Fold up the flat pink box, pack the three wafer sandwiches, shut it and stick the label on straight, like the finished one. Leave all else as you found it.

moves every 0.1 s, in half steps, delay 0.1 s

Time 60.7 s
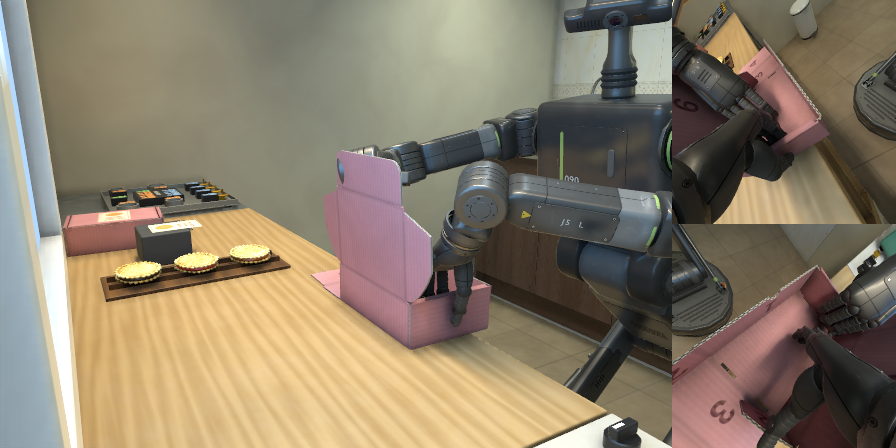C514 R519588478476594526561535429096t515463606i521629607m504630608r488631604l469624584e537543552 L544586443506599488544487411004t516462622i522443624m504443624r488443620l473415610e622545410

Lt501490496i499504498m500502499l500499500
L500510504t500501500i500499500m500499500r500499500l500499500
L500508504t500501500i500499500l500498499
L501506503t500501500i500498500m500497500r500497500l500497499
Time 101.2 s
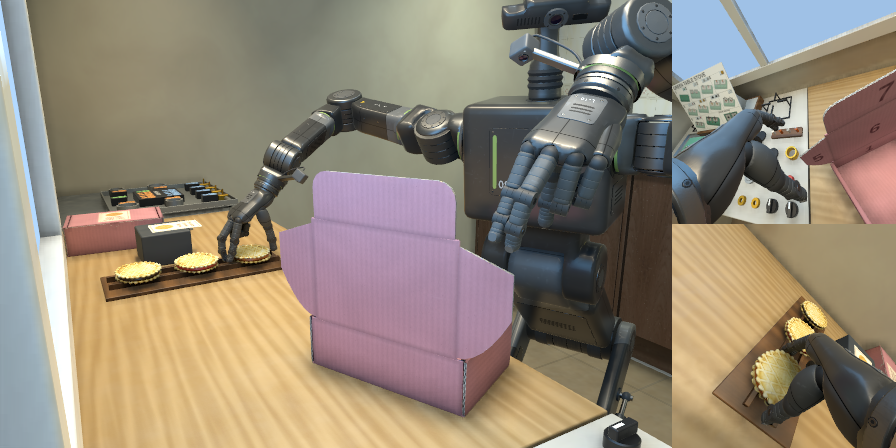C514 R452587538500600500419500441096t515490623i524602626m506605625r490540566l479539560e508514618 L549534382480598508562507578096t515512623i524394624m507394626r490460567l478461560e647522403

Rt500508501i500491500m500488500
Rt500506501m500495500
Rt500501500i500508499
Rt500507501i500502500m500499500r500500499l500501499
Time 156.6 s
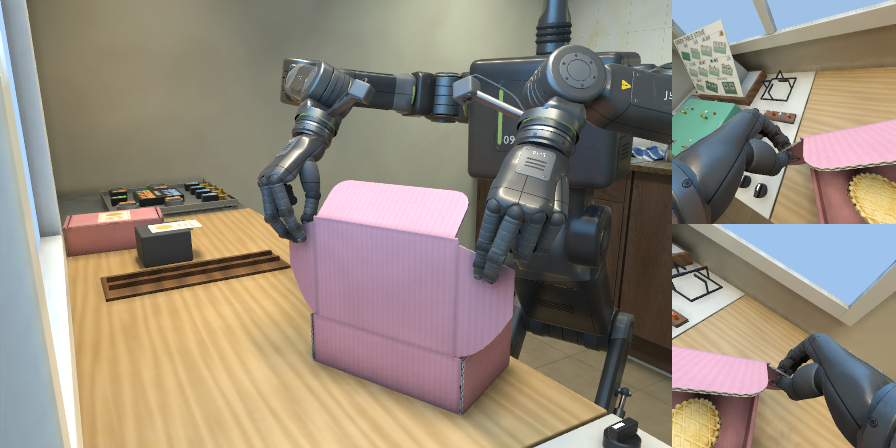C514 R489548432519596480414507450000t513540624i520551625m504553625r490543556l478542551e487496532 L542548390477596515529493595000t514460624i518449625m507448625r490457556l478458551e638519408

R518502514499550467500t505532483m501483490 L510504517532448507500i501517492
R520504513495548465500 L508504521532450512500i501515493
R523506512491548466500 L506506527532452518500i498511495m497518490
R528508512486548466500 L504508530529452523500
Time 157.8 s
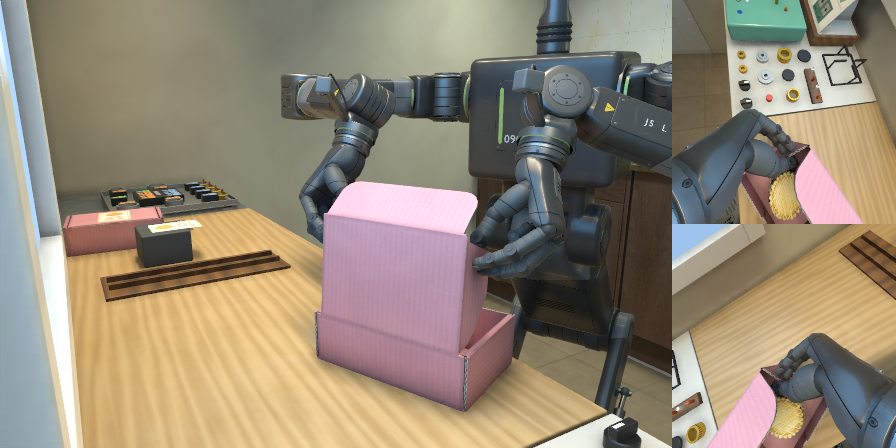C514 R501550436515564424420553529008t514531626i520554625m504555624r490543556l478542551e485504536 L543550403423564498454447571008t514469626i523448625m507445625r490457556l478458551e640534412

R533530514471508512500t498508497e505630519 L506526531483490525500t499493498
R531538520468502519500t498510497i499497500e517662531 L511534531473496528500t498492497m500502499e540558524
R528546521460498527500t497512496i499497499m500497499e530664548 L514544532464502533500t498491497e553582540
R524554521455494533500t500510497i501498499m501500500r500497508l501498506e540652563 L516554533455508533500t499491497m500504498e565598556
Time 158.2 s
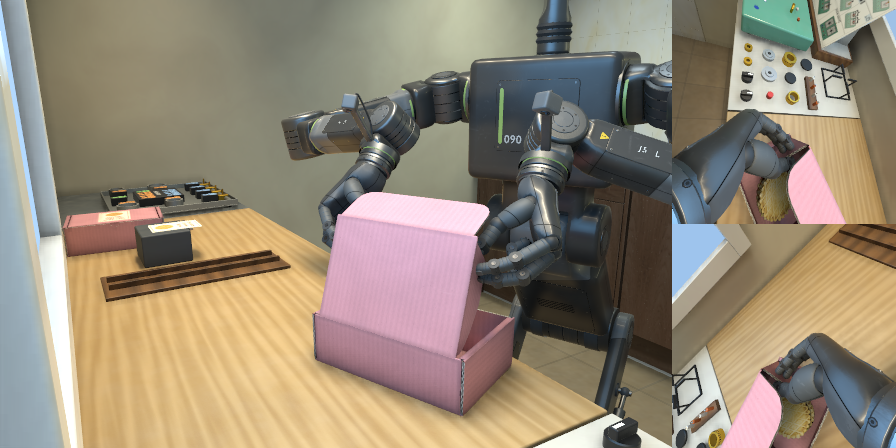C514 R505555440504547412415549522009t513531625i520554626m504556625r490543556l478542551e487531542 L546555407413547483458451577007t513467625i524447625m508443626r490457556l478458551e647545416

R522560520455490539500t503511497i503497498m502498499r500497509l501498508e551640574 L514560528451512533500i500502499e574598566
R515558515459488541500t504514497i502495498m501495498r500499505l501499505e557620575 L509556519452514530500t500491498m499506497e570584571
R513556510466488538500t503517495i500491497m500492496r500501498l500501499e560602567 L505554513457514525500t502493498i500501499m498504498r500503510l501503509e560568567
R509546504474488530500t502519494i498489496m499489495r500500497l500500498e559582556 L501548509464512517500t503490497i499503499m498506498r500503508l501502507e544554560
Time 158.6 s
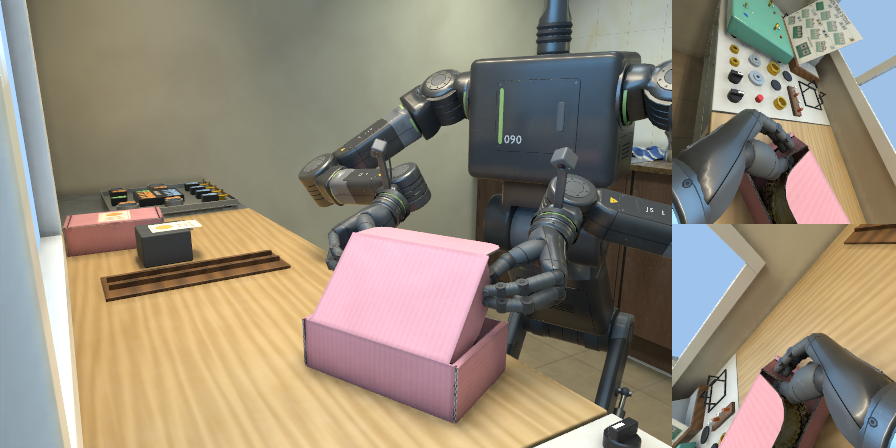C514 R507565443500522403405529507007t515534625i523555625m506558625r490541563l479540557e497554556 L548565410405522477471471591007t513466625i524446625m508442626r490458558l479459552e660561429

R507540499481490524500t502518494i498491496m499490495r500500497l500500498e557568544 L499542508471510512500t503486496i498505499m498507497r500501503l500501503e529544554
R505528498488492517500t501510497i499495498m500494497r500500499e546548530 L496530505482508506500t501492498i499503499m499504498r500500498l500499498e517534542
R506514496498494506500t501501500i500499500m500499500r500500501l500500501e527528514 L494514504494506499500t499500500i500501500m500501500l500499497e507520525
R505498493505494498500t501499500i500501500m500501500e510510502 L493500501502504496500t500502500i500499500m501499500r500500498e498510510
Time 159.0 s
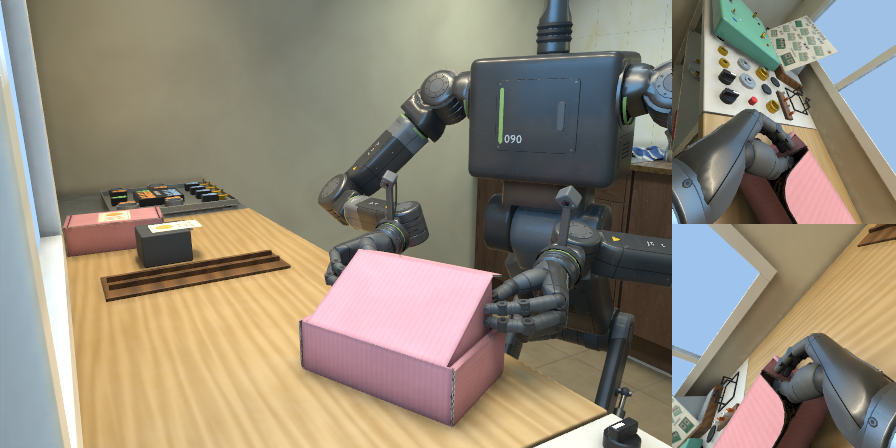C514 R507570443501514401402518502008t514534625i524555625m507558625r490541561l479540555e506564562 L549570410404514478475482595007t513466625i524446625m507442626r490460561l479460555e665568437

R503492493509496495500t501498500i500502500m500502500e503504497 L490492502507504494500t500502500i500498500m501498500e494504504
R501490494509496495500t500498500i500502500m500502500e502502496 L493490501508504492500t500502500i500498500m501497500l500500499e495504502
R502490494508496497500t500497500i500502500m500503500e502502496 L495490502506504492500t500503500i500498500m500497500r500499499e493504501
R502490496508496497500t500495500i500507500m500506500r500500502l500500501e502502496 L496490500506504492500t501505500i500493500m500495500r500500502l500500501e493504501
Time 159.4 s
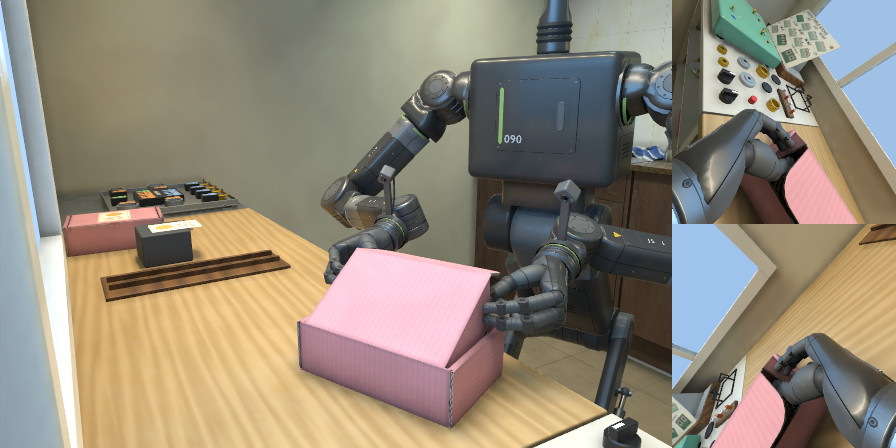C514 R507568443503519402402521502013t515531625i524559626m506561626r490541562l478540556e506565562 L548568410404519480476479595013t512469625i525442626m508439626r490459560l478460554e664569438

R502488496509498495500t500497500i499508499l500500502e502502494 L496490500506504492500t502503499i500492499m499496499r500500503e490504502
R501488498511498494500m500503500r500500502e503502493 L497490501507502490500t502501500i499493500r500500503e492500499
R502488501513498495500t500497500i500505500m500504500r500500502e501500492 L501488503509502489500t501503500i499494500m499496500r500500502l500500502
R505490504516496494500t500497499i500502500m500504499l501500501e499498493 L504488506510504487500t501503500i499497500m499497500r500500502
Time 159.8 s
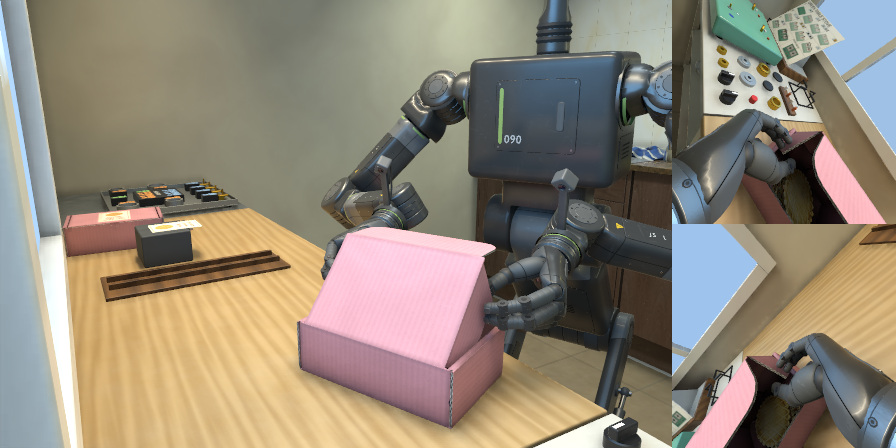C514 R507567442505526403403525502024t515528625i523567625m506567626r490541564l478540558e507565560 L548567410405526482476476594023t514472624i524433625m507434625r490459563l478460555e662569437

R506490507516496494500r500500502e497498492 L506488507510504487500i500499500
R510488513519496491500t500497500i500502500m500503500e492492492 L510490513513504484500t501503500i500498500m499498500r500500502l500500502
R516490524524494489500m500501500l500499501e485484496 L520490519518504479500t500502500
R508488536523494488500e477476508 L532488516518506479500r500500502
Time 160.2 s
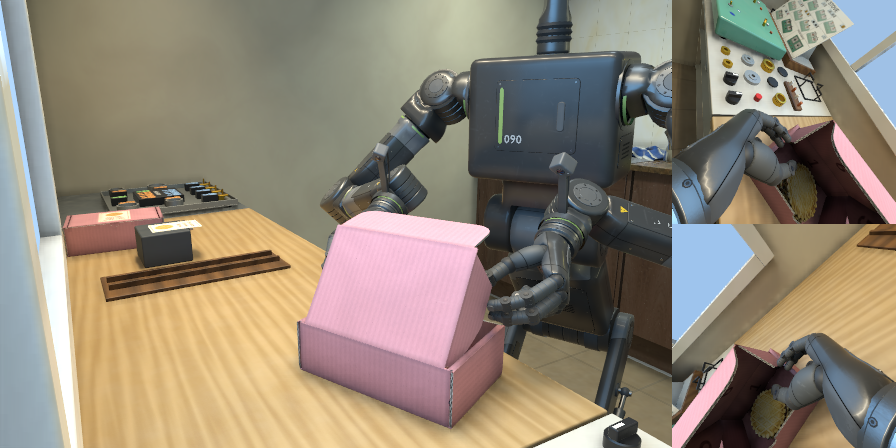C514 R509565445509538408405531503031t515524625i523570625m507571625r490541566l479540559e505564559 L550566413408538488475470592030t515476624i524431625m506431625r490459565l478460558e661566433

R486488544514496493500m500499500e474474530 L545486495510504487500r500501501
R465484546e475470548 L553484477l501501502
R460484544502500501500e477468553 L552484470
R465484537 L543484475l501501501
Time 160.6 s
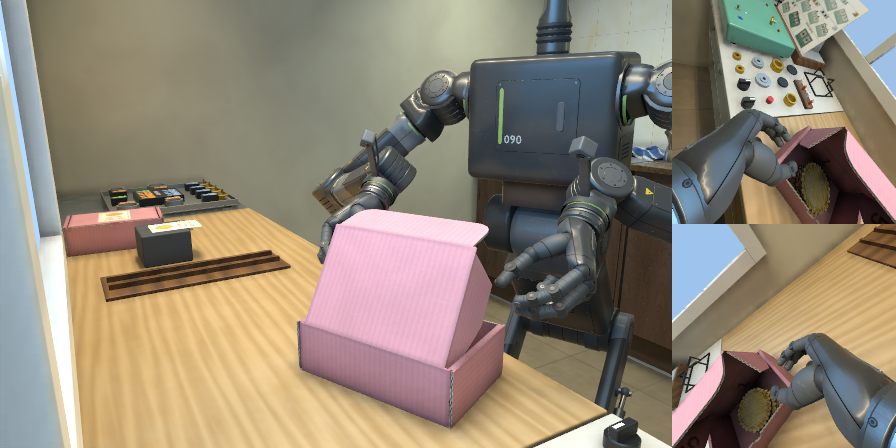C514 R504563454512543411406533503032t515524625i523570625m506570625r490540566l479539560e500558566 L560563410410543491475467591031t515476624i523430625m506430625r490460566l479461560e669560430

R477490523 L527490483
R489496511 L512496492
R497498503
hold
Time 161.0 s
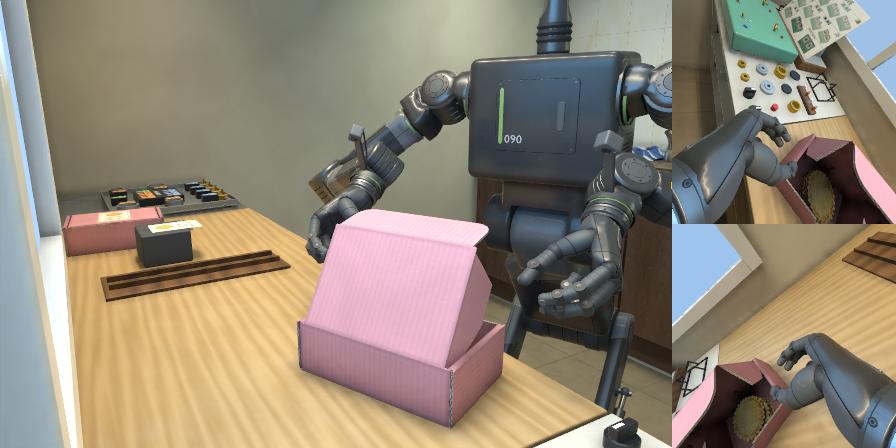C514 R501562457512543411406533503032t515524625i523570625m506570625r490540566l479539560e499556571 L563562408410543491475467591031t515476624i523430625m506430625r490460566l479461560e674558430

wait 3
R500500500
hold
hold
R500500500
hold
hold
R498466490511486505500t500498499i500502500m500502500 L480502470483528495500t500503500i500498500m500497500
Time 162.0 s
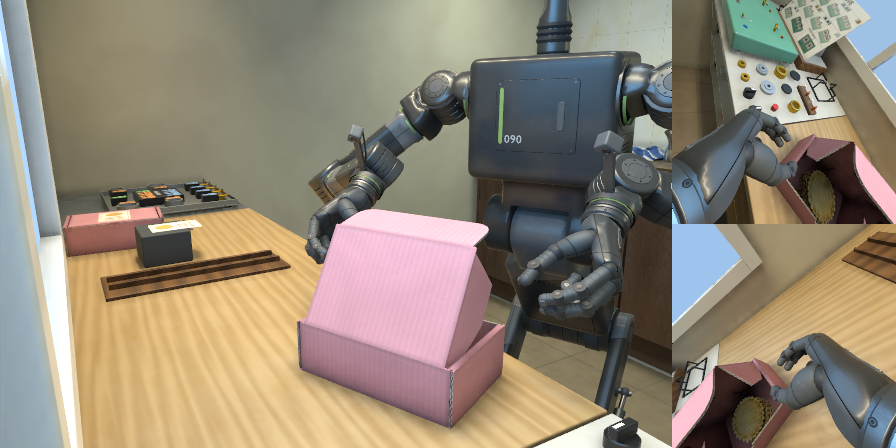C514 R501562457512543411406533503032t515524625i523570625m506570625r490540566l479539560e499556571 L563562408410543491475467591031t515476624i523430625m506430625r490460566l479461560e674558430

R498436480521474511500t500493499i500507500m500507500 L461504440468558488500t500508500i500492500m500492500
R497414472528466516500t500487500i500512500m500513500 L454506419458574486500t500513500i500487500m500487500
R501420472530466517500t500486500i500514500m500514500 L455504422458574486500t500517500i500484500m500484500
R501428477526468515500e464436446 L460504435461566490500t500517500i500484500m500484500e488422451
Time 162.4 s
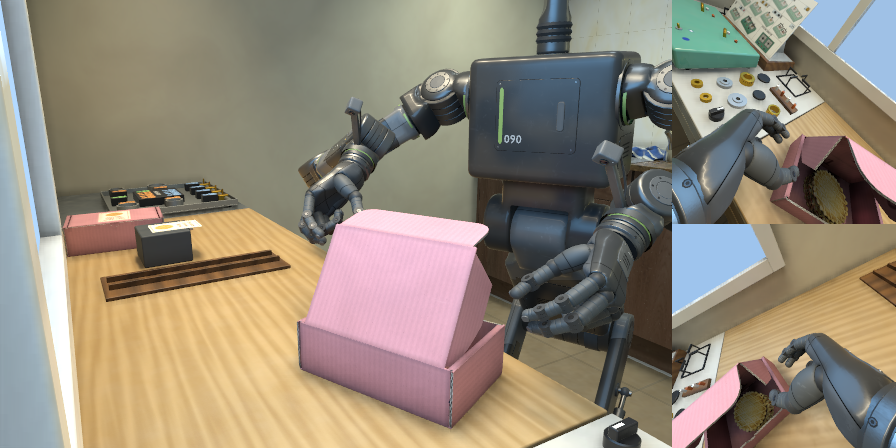C514 R501549453524559423404525490055t514512624i523582625m507582625r490540566l479539560e491546561 L555564396416552518515490598056t515488624i524417625m506417626r490460566l479461560e677546422

R503436477525470513500 L463502449465560491500
R504448480521474511500 L469502461469554491500
R508460482518478510500 L475500472473544493500
R509472484514482508500 L481498479476536494500
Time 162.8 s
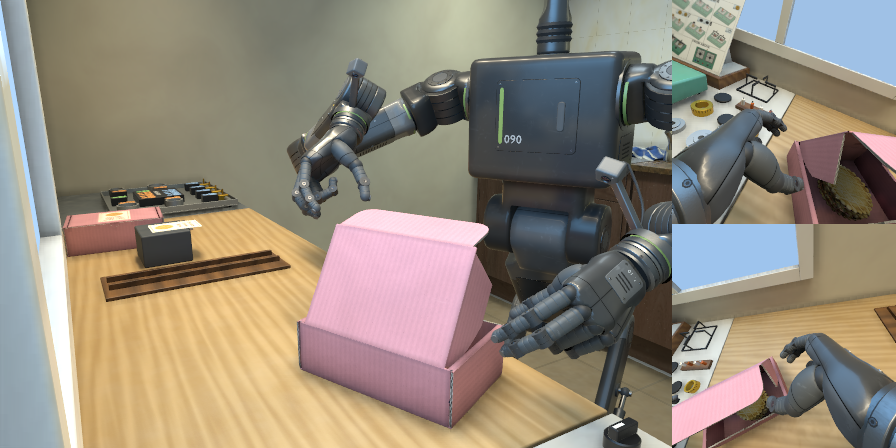C514 R502539449531572438405520475064t514508624i523586625m507586625r490540566l479539560e487536551 L549566388430562534550509586078t515500624i524407625m506407625r490460566l479461560e671531413

R510478482514484508500 L483502484478534495500
R510478482514484508500 L481500483478534495500
R515480474518480510500 L475504487475542493500e449540502
R519480465520474513500 L472508490469550491500e431558508
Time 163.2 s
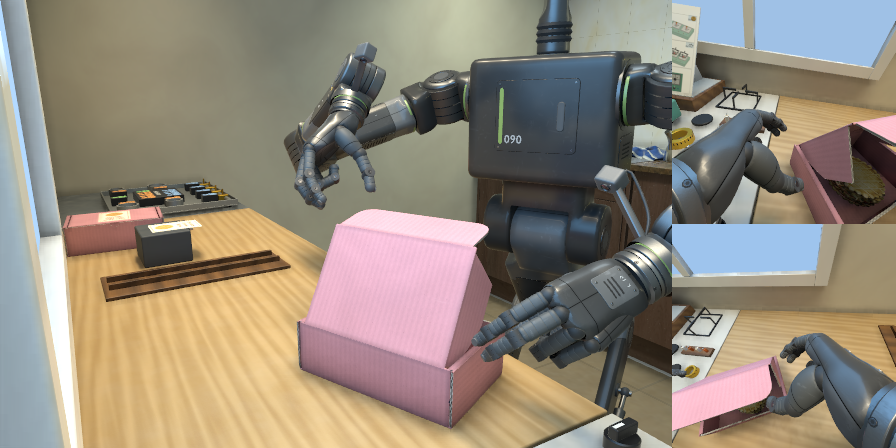C514 R504536445533580450408517466064t514508624i523586625m507586625r490540566l479539560e487531543 L545567385441570540569518570078t515500624i524407625m506407625r490460566l479461560e663530411

R528484455524470515500 L466512492465558490500
R535490448528466516500 L462512492461566490500
R542500442530464517500 L459512493457570488500
R547506440532462518500 L461512494457570488500
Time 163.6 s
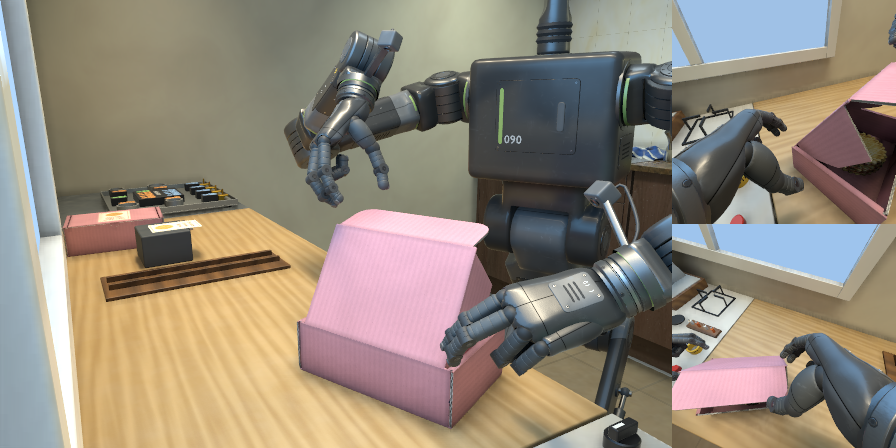C514 R511535435533591473416516449064t514508624i523586625m507586625r490540566l479539560e490523527 L539570383465584541593524529078t515500624i524407625m506407625r490460566l479461560e643535412

R546506443530464517500 L465512496460566487500
R537504455522472514500 L474510500471548492500
R524502469513482510500 L484508502481530494500
R519502480510486507500 L490508502486520496500
